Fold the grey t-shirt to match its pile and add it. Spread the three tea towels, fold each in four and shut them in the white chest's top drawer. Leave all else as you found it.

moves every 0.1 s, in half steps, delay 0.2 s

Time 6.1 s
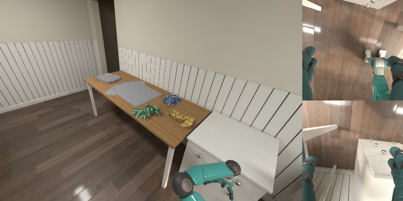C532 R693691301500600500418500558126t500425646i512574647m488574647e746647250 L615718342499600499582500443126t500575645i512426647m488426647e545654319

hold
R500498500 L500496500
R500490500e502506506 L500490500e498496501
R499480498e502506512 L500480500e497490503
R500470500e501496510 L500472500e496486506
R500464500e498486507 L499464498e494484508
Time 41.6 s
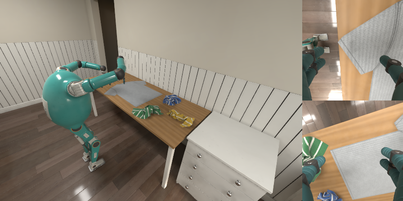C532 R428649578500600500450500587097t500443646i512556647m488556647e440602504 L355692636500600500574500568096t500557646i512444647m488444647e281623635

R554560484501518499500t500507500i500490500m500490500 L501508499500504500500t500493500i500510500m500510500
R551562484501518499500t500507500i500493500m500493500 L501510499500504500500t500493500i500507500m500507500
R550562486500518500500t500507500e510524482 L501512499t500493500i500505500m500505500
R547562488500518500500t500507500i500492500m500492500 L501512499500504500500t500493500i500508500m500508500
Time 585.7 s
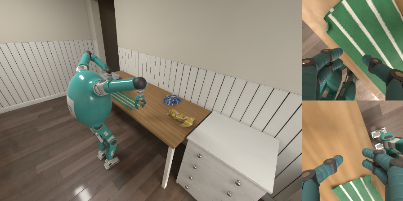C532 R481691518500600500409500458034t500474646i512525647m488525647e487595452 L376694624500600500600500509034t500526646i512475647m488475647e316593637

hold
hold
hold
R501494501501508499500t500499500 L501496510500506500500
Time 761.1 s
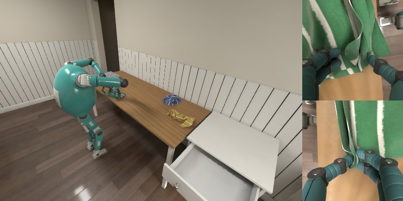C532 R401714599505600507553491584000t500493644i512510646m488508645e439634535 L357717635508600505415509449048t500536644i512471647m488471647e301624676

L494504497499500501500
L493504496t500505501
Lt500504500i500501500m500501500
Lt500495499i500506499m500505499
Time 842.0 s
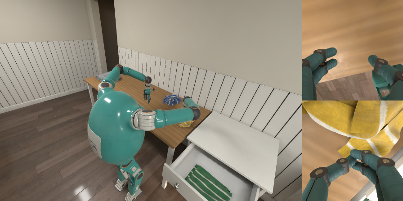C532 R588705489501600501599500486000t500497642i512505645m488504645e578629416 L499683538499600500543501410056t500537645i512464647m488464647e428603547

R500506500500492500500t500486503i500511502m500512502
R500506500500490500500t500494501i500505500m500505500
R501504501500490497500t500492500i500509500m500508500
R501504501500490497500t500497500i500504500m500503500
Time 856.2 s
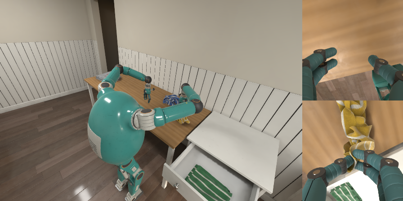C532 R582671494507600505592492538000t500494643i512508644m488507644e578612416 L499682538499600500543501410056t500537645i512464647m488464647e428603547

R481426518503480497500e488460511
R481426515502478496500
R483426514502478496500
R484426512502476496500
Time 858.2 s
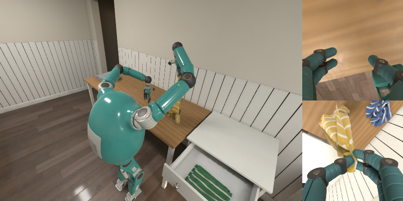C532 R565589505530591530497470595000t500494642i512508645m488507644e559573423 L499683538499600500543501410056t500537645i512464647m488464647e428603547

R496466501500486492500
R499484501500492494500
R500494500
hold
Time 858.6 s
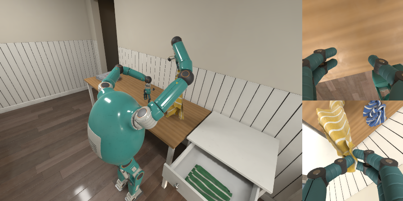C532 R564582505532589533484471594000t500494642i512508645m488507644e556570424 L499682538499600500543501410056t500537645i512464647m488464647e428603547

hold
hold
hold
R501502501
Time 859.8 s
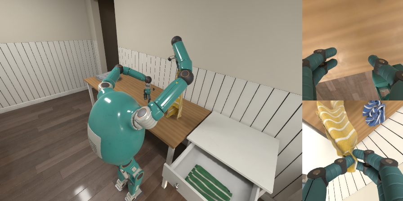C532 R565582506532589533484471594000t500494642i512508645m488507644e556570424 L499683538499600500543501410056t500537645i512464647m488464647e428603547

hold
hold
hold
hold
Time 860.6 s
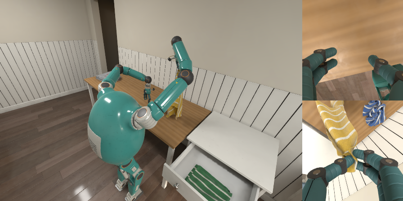C532 R564582506532589533484471594000t500494642i512508645m488507644e556570424 L499683538499600500543501410056t500537645i512464647m488464647e428603547

hold
E498495
E492475
E483446
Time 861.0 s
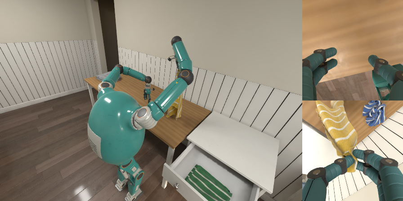C532 R564582506532589533484471594000t500494642i512508645m488507644e556570424 L499683538499600500543501410056t500537645i512464647m488464647e428603547

E475419
E472409
E476422
E485451
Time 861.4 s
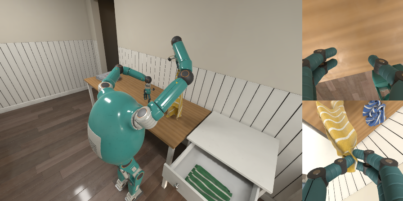C532 R564582506532589533484471594000t500494642i512508645m488507644e556570424 L499683538499600500543501410056t500537645i512464647m488464647e428603547

hold
hold
hold
hold
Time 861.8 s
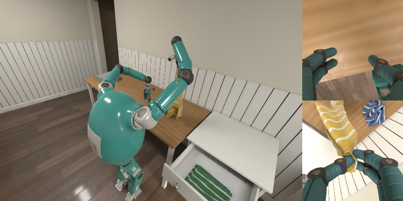C532 R564582506532589533484471594000t500494642i512508645m488507644e556570424 L499683538499600500543501410056t500537645i512464647m488464647e428603547

hold
hold
hold
hold
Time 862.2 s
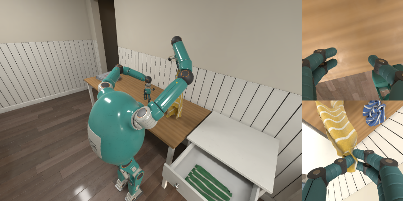C532 R564582506532589533484471594000t500494642i512508645m488507644e556570424 L499683538499600500543501410056t500537645i512464647m488464647e428603547

hold
hold
hold
R494500501498494499500
R490498503497486495500
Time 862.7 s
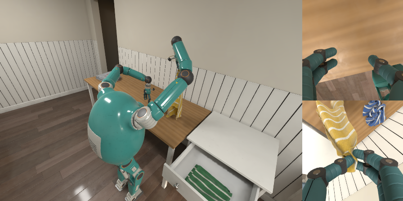C532 R564582506532589533484471594000t500494642i512508645m488507644e556570424 L499683538499600500543501410056t500537645i512464647m488464647e428603547

R486498504495480493500
R482498506493474492500
R479498507492470491500
R479498507490468490500
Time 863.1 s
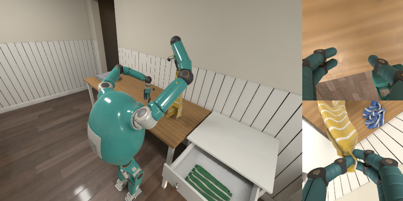C532 R562581507531588534469475592000t500494642i512508645m488507644e555570424 L499683538499600500543501410056t500537645i512464647m488464647e428603547

R479498507491468488500
R479498507491468488500
R478498505490468490500
R477498507490468490500m500495498
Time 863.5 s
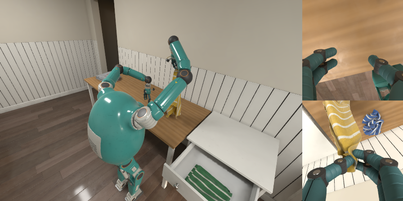C532 R557581508530588536446485583000t500494642i512508645m488507644e554570426 L499683538499600500543501410056t500537645i512464647m488464647e428603547

R478500508492468491500e492494504
R479500507492468491500
R481498505490468490500
R479500507490468490500
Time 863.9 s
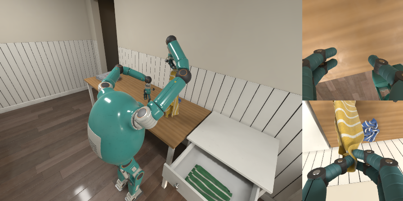C532 R552581510528589537427494568000t500494642i512508645m488507644e553569427 L499682538499600500543501410056t500537645i512464647m488464647e428603547

R479500507493468489500
R479500507493468489500
R482500506491468488500
R481498505491468488500
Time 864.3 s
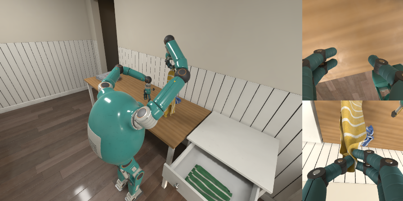C532 R548581511526589538413505549000t500494642i512508645m488507645e552570428 L499683538499600500543501410056t500537645i512464647m488464647e428603547

R479498507493468489500
R479500507493468489500
R482502506493468487500
R482502506493468487500
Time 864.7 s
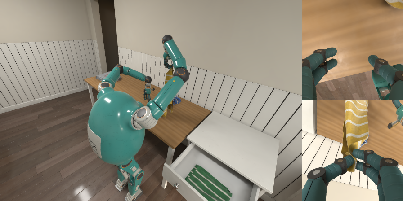C532 R544581513524589539405513529000t500494642i512508645m488507645e551569430 L499683538499600500543501410056t500537645i512464647m488464647e428603547

R481502505493468489500
R481502505493468489500e494496501
R482502506494468488500
R481500505494468488500
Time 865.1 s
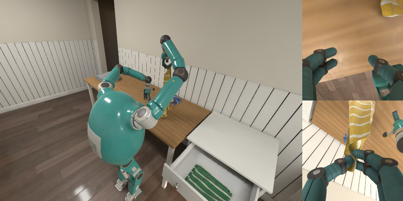C532 R539582514523589540403524501000t500494642i512508645m488507645e549570431 L499683538499600500543501410056t500537645i512464647m488464647e428603547

R482504506493468489500
R482504506493468489500
R482504506494468488500
R482502506494468488500
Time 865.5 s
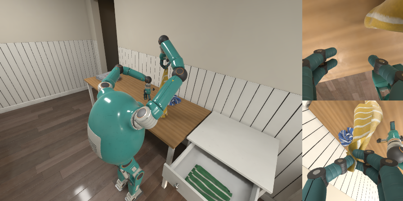C532 R536582515521589541407531479000t500494642i512508645m488507645e548570432 L499683538499600500543501410056t500537645i512464647m488464647e428603547

R483502505493472489500
R486502504495476491500
R489502504496480492500
R493502502497486495500
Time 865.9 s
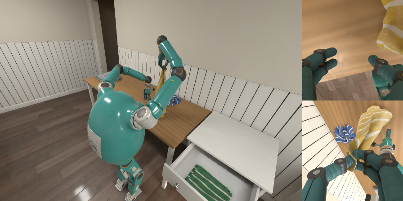C532 R532583516519589541419538456000t500494642i512508645m488507645e547570434 L499683538499600500543501410056t500537645i512464647m488464647e428603547

R497500500498492499500
hold
R500500500
hold
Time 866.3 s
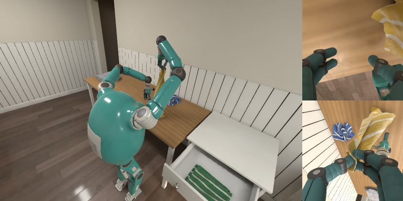C532 R531583517518589542423539450000t500494642i512508645m488507645e547570434 L499683538499600500543501410056t500537645i512464647m488464647e428603547

hold
hold
hold
hold
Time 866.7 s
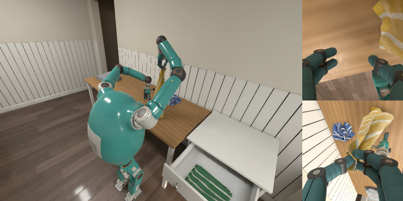C532 R531583517518589542423539450000t500494642i512508645m488507645e547570434 L499683538499600500543501410056t500537645i512464647m488464647e428603547

hold
hold
hold
hold
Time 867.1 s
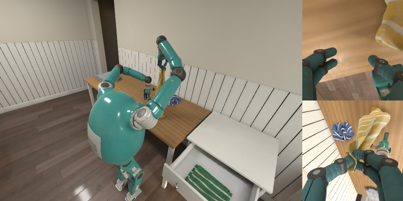C532 R531583517518589542423539450000t500494642i512508645m488507645e547570434 L499683538499600500543501410056t500537645i512464647m488464647e428603547

hold
hold
hold
hold
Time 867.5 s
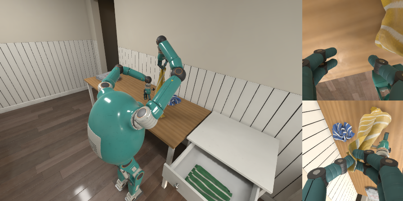C532 R531583517518589542423539450000t500494642i512508645m488507645e547570434 L499683538499600500543501410056t500537645i512464647m488464647e428603547

hold
hold
hold
hold
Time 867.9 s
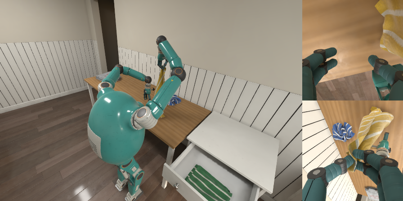C532 R531583517518589542423539450000t500494642i512508645m488507645e547570434 L499683538499600500543501410056t500537645i512464647m488464647e428603547

hold
hold
hold
hold
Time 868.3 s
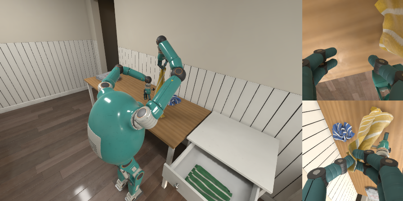C532 R531583517518589542423539450000t500494642i512508645m488507645e547570434 L499683538499600500543501410056t500537645i512464647m488464647e428603547

hold
hold
hold
hold
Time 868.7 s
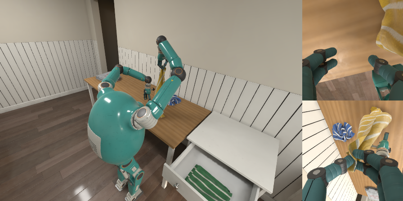C532 R531583517518589542423539450000t500494642i512508645m488507645e547570434 L499683538499600500543501410056t500537645i512464647m488464647e428603547

hold
hold
hold
hold
hold
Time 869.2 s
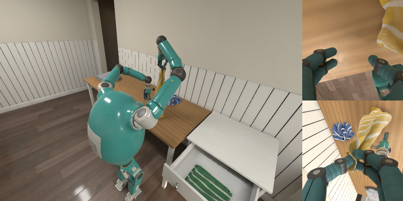C532 R531583517518589542423539450000t500494642i512508645m488507645e547570434 L499683538499600500543501410056t500537645i512464647m488464647e428603547

hold
hold
hold
hold
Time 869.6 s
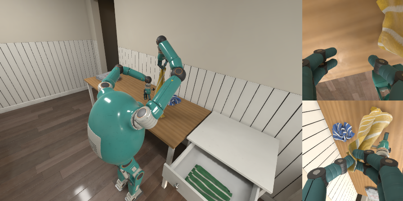C532 R531583517518589542423539450000t500494642i512508645m488507645e547570434 L499683538499600500543501410056t500537645i512464647m488464647e428603547

hold
L499498504501492498500
L499496512501484498500
L500496520500478500500
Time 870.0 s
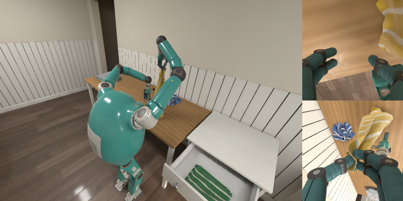C532 R531583517518589542423539450000t500494642i512508645m488507645e547570434 L499683538499600500544501410056t500537645i512464647m488464647e428603547

L500498523500472500500
L500502523500468500500
L500502526500464500500
L500502526500464500500
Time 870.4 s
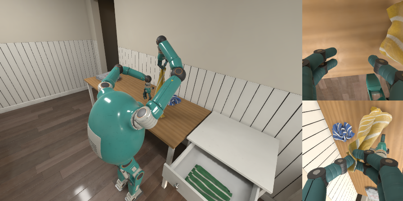C532 R531583517518589542423539450000t500494642i512508645m488507645e547570434 L498682542499600501560501420056t500537645i512464647m488464647e427603547

L500500526500464500500
L500500523500466500500
L500502523501466498500
L503502522501464498500
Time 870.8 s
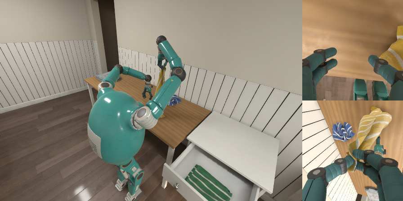C532 R531583517518589542423539450000t500494642i512508645m488507645e547570434 L499682548499600500581501441056t500537645i512464647m488464647e427604547

L503502522498464499500
L504502521498464499500
L505502519500464500500
L506502518500466500500e510494497
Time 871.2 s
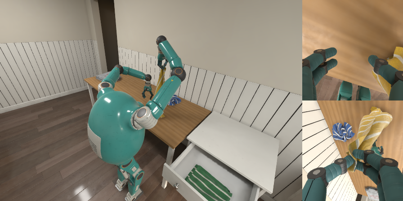C532 R531583517518589542423539450000t500494642i512508645m488507645e547570434 L499683553500600500594500465056t500537645i512464647m488464647e427605548

L505502517500466500500
L508500516501464498500
L509502515501464498500
L509504515500464500500
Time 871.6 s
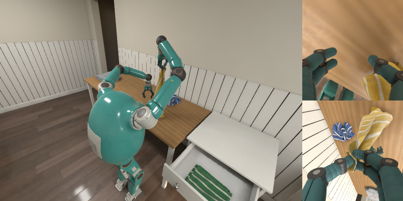C532 R531583517518589542423539450000t500494642i512508645m488507645e547570434 L500683557500600501600500491056t500537645i512464647m488464647e429604547

L509504512500464500500i500501500
L510502510500466500500
L510502510498466499500t500499500m500501500
L510504510498464499500
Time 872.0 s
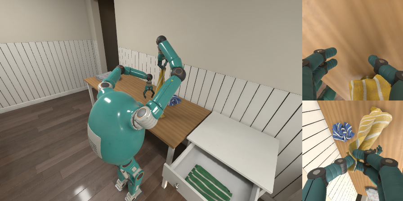C532 R531583517518589542423539450000t500494642i512508645m488507645e547570434 L502684559500600501599499515056t500537645i512464647m488464647e430605547

L510504510500464500500
L511504511500466500500
L511504511500464500500
L511506509500464500500t500499500i500501500
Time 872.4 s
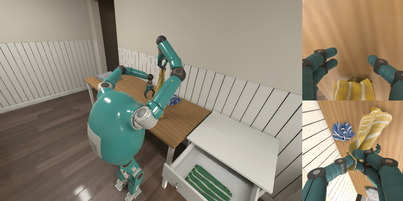C532 R531583517518589542423539450000t500494642i512508645m488507645e547570434 L505685562501600501590499543055t500536645i512465647m488465647e434606547

L511504509500466500500m500501500
L511504509500466500500t500496499i500503499m500504499
L511506506498464499500t500499500i500501500m500501500
L511508506498464499500
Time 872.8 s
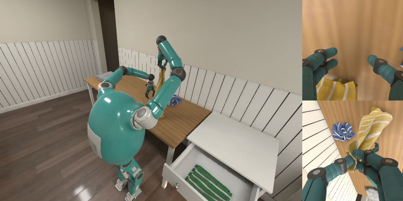C532 R531583517518589542423539450000t500494642i512508645m488507645e547570434 L507686564500600501575499566052t500535645i512466646m488466647e437607546

L512506507500464500500
L512506507500464500500
L513506506500466500500i500501500
L511506506500470500500e517498495
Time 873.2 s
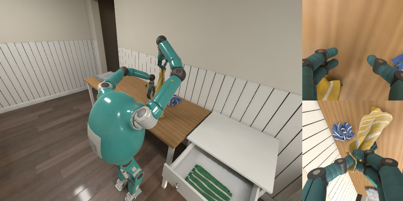C532 R531583517518589542423539450000t500494642i512508645m488507645e547570434 L509687565501600501557499582052t500535645i512466647m488466647e439608546

L510506503500474500500m500501500
L509504502500478500500t500499500
L504504501500484500500
L502502501500492500500
